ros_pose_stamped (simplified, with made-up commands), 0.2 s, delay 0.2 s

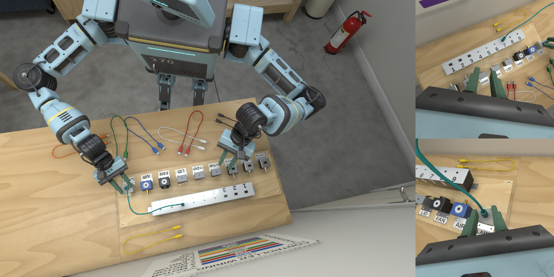R 611 -119 931, 52 50 -69, 69 -72 -1, 30. L 501 245 1091, 48 -18 -86, -34 -94 0, 24. Base. Camera 690 139 1847, -34 4 -94, -12 99 9
right_pose: {position: {x: 0.6109, y: -0.1189, z: 0.9313}, orientation: {x: -0.854, y: -0.340, z: -0.365, w: 0.148}}
right_gripper: {position: 0.0302}
left_pose: {position: {x: 0.5009, y: 0.2449, z: 1.0913}, orientation: {x: 0.950, y: -0.167, z: 0.261, w: 0.047}}
left_gripper: {position: 0.0240}
base: {forward: 0.0000, left: 0.0000, turn_left: 0.000}

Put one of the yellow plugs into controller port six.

right_pose: {position: {x: 0.6038, y: -0.1251, z: 0.9409}, orientation: {x: -0.858, y: -0.335, z: -0.361, w: 0.144}}
left_pose: {position: {x: 0.5008, y: 0.2450, z: 1.0911}, orientation: {x: 0.950, y: -0.167, z: 0.261, w: 0.047}}
base: {forward: 0.0002, left: 0.0001, turn_left: 0.000}
